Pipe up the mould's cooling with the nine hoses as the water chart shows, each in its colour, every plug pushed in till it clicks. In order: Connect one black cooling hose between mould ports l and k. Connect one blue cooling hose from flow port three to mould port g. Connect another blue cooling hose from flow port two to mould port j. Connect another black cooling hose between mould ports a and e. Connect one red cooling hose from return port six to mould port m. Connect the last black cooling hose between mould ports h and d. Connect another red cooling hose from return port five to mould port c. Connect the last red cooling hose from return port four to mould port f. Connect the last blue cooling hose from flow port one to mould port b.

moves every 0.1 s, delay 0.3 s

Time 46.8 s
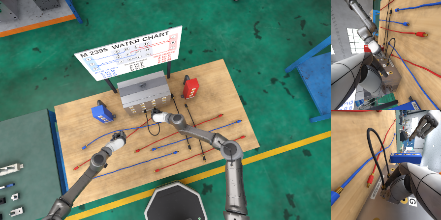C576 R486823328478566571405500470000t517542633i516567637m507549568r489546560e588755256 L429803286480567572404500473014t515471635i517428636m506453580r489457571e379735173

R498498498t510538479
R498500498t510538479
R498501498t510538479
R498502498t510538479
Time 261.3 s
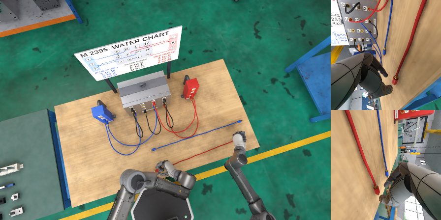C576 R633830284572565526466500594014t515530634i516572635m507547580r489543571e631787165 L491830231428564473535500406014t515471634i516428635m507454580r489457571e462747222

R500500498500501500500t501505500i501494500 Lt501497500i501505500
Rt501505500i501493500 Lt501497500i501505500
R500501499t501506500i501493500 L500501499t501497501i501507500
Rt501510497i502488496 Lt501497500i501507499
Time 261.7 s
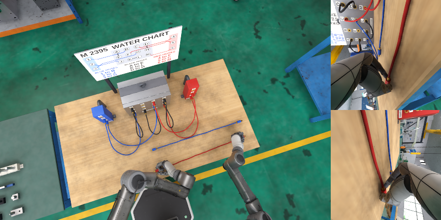C576 R633835284572564527466500594007t516534635i516568636m507547580r489543571e628790164 L491835231428564473535500406008t516467634i516432636m507454580r489457571e462752222

Rt503527489i505473488m500500497r500501497 L500501498t500499500i501506499
R500499498t506542478i509460476r500500497 L500499498t502482494i504521492m500500498r500500498
R499496498t506545475i509458474m500500496r500500497 L501496498t504467485i507536482m500500497r500500497
R497491498t506544476i510456473m500500497r500500497 L502490499t506457476i510544472m500500496r500500497e502491501
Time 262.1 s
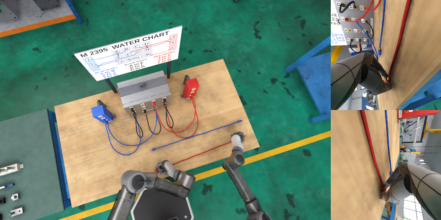C576 R632835284572564526466500594003t516536635i517564637m507547580r489543571e628791164 L491835231428564473535500406004t516464635i516435637m507453580r489457571e462752222

R495485497t505541479i508459476m500500497r500500497 L503485500t505461480i508539477m500500496r500500497e505486501
R495483496t504532485i507465482m500500497r500500497 L503484500t503469486i506533483m500500497r500500497e507486500
R496484497t502525490i505472488m500500497r500501497 L503486500t502478491i505527488m500500497r500500497e505488500
R497490499t502521492i504477490m500500497r500501497 L502492500t502481493i504522491m500500497r500499497
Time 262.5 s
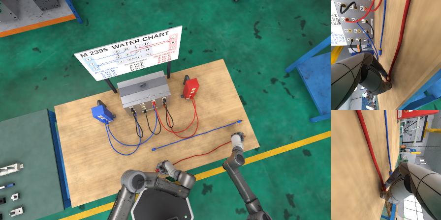C576 R632833284572564526466500594000t517539634i517564636m507547576r489544567e629790164 L491833231428564473535500406001t516462634i517437636m507453577r489457569e462750222

Rt502521492m500500497r500501497 Lt502481493m500500497r500499497
Rt502521492i502476490m500500497 Lt502480493m500500497r500499497
Rt502522492m500500497r500501498 Lt502480493m500500497r500499497
Lt502480493m500499497
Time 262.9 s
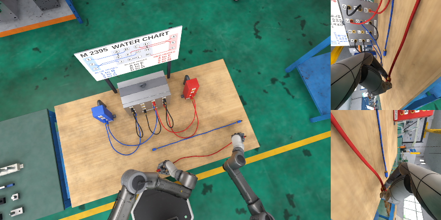C576 R631828283572564526466500594001t517538634i519564636m507548572r489545563e631787164 L493828231428564473535500406002t516463634i518437636m507453573r489456565e464745222

Rt504522492i496477490m500501498r500502499 Lt502480493r500499499
R499498498 Lt502480493m500499499r500498499
Lt503480493
Rt505523492i504478491
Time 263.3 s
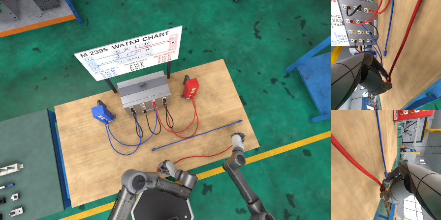C576 R631828283572564526466500594001t516538634i526562636m507548568r489546560e631787164 L493828231428564473535500406002t516463634i519437636m507453569r489455561e464745222

hold
hold
hold
hold
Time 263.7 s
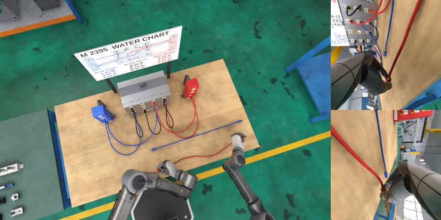C576 R631828283572564526466500594002t516538634i517563636m507548567r489547560e631787164 L493828231428564473535500406002t516463634i519437636m507452568r489453560e464745222

hold
R496487501500498500500 L499486502501503500500
R492473503500495500500 L498473506501505500500
R487462506500493500500t506523492i503477491 L496463510500507500500e491469505
R484456508500491500500t506522492e515465513 L495456514500509500500e490462504
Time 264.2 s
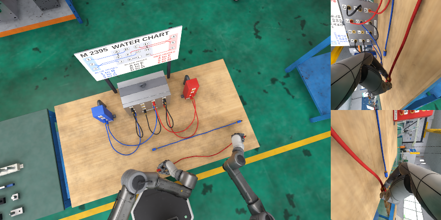C576 R631828283572564526466500594002t516538635i518564636m507548567r489547560e631787164 L493828231428564473535500406002t516463634i519437636m507452568r489453560e464745222

R480454511500489501500t506524490i501474488e515460513 L494455517500512500500t505477491i503524489e487461504
R477457512500487501500t507528488i499469485 L493457520500513500500t504478492i502523490
R475462514499486500500t507524491i498473488 L493461522500515500500t505475490i505525489
R473464516500485500500t508529488i502470486 L493465525500516500500t506471487i506529486e484462498
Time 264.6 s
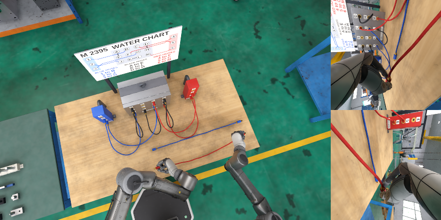C576 R626813286569564533457500590001t517539634i524563637m507548567r489547560e636775167 L492813237426565482524500403002t516463634i519437636m507452568r489453560e459732224

R472469516500484501500t509533485i506467484 L492471526500517500500t506467485i505533483e485462496
R473475516500484501500t509537481i508463480 L492475525501517500500t507463482i508537480e480471497
R473481517500483501500t509541478i509460477 L491480525501517500500t507460478i509540476e477479498
R473486517500483500500t510544475i510457473 L490486525500517500500t508458477i510542474
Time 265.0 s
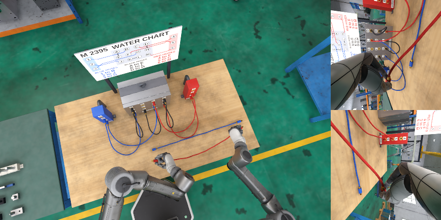C576 R614796294561564547439500579002t516538635i517564636m507548567r489547560e641759174 L489796248424565499502500400002t516463634i517437636m507452568r489453560e451715225

R472490517500484500500i510456473 L491491526500518499500t508459477i510542474
R472493517500484501500t509542476 L491495526500518499500t508459478
R473496517500483501500 L490497526500517499500t507460478
R473499516500483501500 L490499525500517499500t507460478
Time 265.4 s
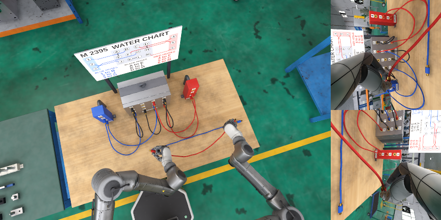C576 R602788302547565560421501561001t517539634i517564636m507548567r489547560e641746182 L486787260426564519476500403001t517462633i517437636m507452568r489453560e442704223

R473499517500483501500t509540478i511454472 L490501526500517499500t507460478e472501499
R473499517500483501500 L490502527500518499500t507460478e472502498
R474499517500484501500e487483529 L490504527500518499500t507460478e470505498
R475499517500484500500e488491527 L490507526500517498500t507460478
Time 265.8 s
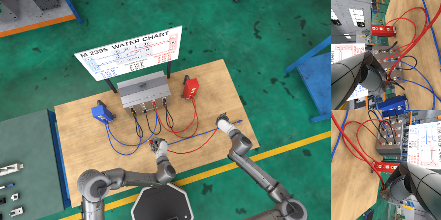C576 R589786310531565569408500540000t517541633i517566636m507549567r489547560e639735192 L482785273433565537451500413001t517461633i517437636m507452568r489453560e429702223

R475498517499484500500e487501529 L490508526500517498500t507460478
R472499516499484500500e487511528 L490510527500518499500t507460478
R469499515499483500500 L489512527500518499500t507460478
R470499517499483500500 L489513527500518499500t507460478
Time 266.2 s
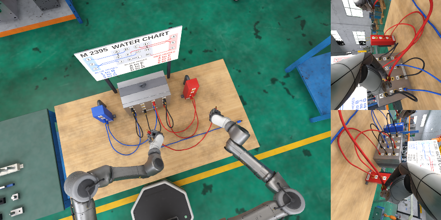C576 R577786319513565575401500516000t517541633i517566636m507549567r489547560e634729203 L479787286446565553430500429001t517461633i517436636m507452568r489453560e417703222

R471499519499483501500 L489515529500518499500t507460478
R472502520499484501500 L489518530499517498500t507460478
R475506522500487500500 L488523530499514498500t507460478i510544473
R479509522500491500500t508539478i511453471 L488526528500510499500t507460478
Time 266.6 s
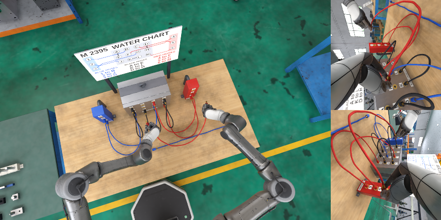C576 R564786328494566575400501492000t517541633i517566636m507549567r489547560e628737215 L476792299462565566413499450001t517461633i517436636m507452568r489453560e406710221

R486510520500495500500 L490525523500506499500t507460478
R492509517 L493519518t507460478
R495506512t507532484i509458477 L495511513t507460478
R497502507t506525489i507464483m500501499r500500499 L497504509t507460478
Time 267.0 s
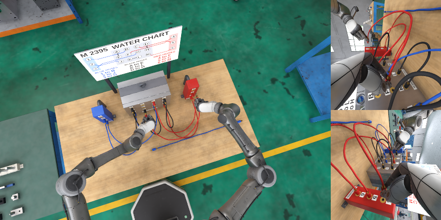C576 R552789338478566572404499472000t517541633i517566636m507549567r489547560e617751229 L472801313476566572405499469001t517461633i517436636m507452568r489453560e399726221

R498499503t505517494i505472489 Lt506463481i509541476
Rt505517494i505473490 Lt505470486i507535482m500499499r500500499
Rt505520493i504475490m500500501r500500501 Lt504478491i505528488m500499498
Rt506521492 L499499499t504482494i504523491
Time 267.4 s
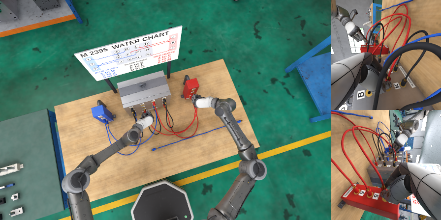C576 R550793344477566571405499470000t517541634i517565636m507549567r489547560e610755235 L470807320478566572404500471001t517461633i517436636m507452568r489453560e400734222

Rt506522492
Rt506521492i500475489 Lt504481493m500500501r500500501
Rt506521492
Rt507521492
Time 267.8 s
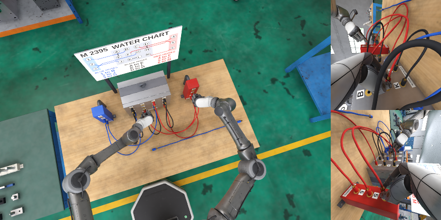C576 R550793345477566572405499470002t516538634i522563636m507549567r489547560e610755235 L470807320478566572404500471003t516462634i517437636m507451566r489453559e400735222

Rt507522492i504477491
Rt507522492
Rt507522492
Rt507522492
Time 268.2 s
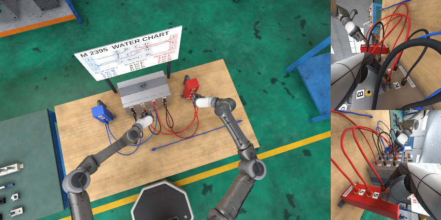C576 R550793345477566572404499470002t516538634i517563636m507549567r489547560e610755235 L470807320478566572404500471003t516463634i517437636m507451567r489453560e400735222

Rt507522492
Rt507522492
Rt507522492
Rt507522492
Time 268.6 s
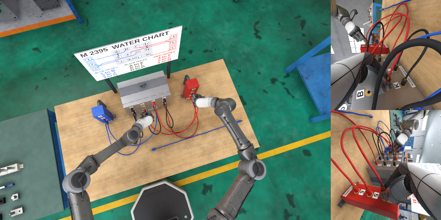C576 R550793345477566572404499470002t516538634i517564636m507549567r489547560e610755235 L470807320478566572404500471003t516463634i517437636m507451567r489453560e400735222

Rt507522492
Rt506522492i504476490
Rt507521492
Rt507521492m500499500
R500498500500500499500t507521492i497475488 L499500499
R501499502t507521493i496474488e494498505 L498501500
